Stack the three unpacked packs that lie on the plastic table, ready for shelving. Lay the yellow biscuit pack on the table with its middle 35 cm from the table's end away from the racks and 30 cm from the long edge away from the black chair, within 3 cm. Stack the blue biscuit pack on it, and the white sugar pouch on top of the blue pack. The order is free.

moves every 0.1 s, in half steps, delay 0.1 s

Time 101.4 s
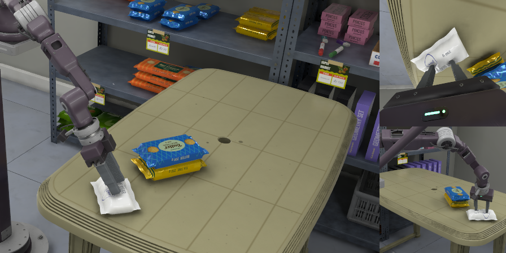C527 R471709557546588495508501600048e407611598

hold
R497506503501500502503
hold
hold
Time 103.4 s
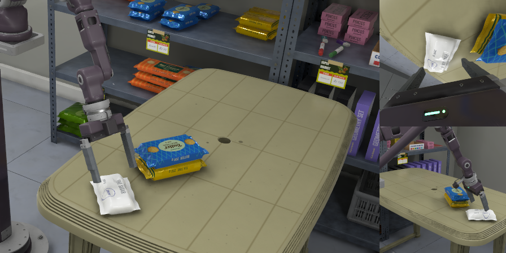C527 R468701561531588465575500566110e432594622

R495510505500538500500
R496512501499536502500
R498510499499534502500
R498510499499528502500
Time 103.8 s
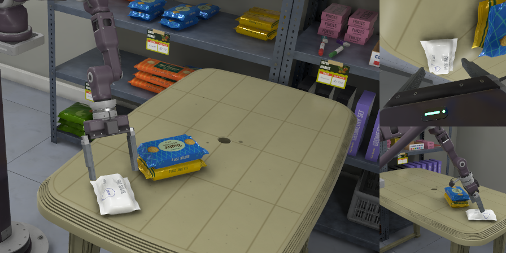C527 R467703562522588459589500546110e439598629

R499506498500518500500
R501504498500510500500
hold
R500500500
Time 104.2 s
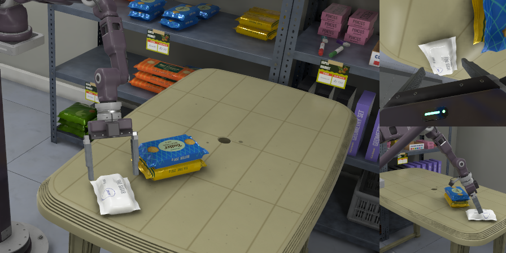C527 R467704562515589456595500532110e444603635

hold
hold
R501514496
R504530493
R505540487
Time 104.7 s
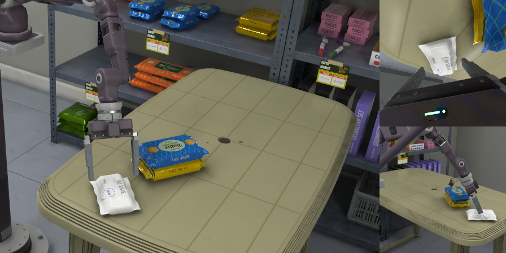C527 R467706561515589456595500532110e444606634

R507538483
R505536481
R505530483
R503520490
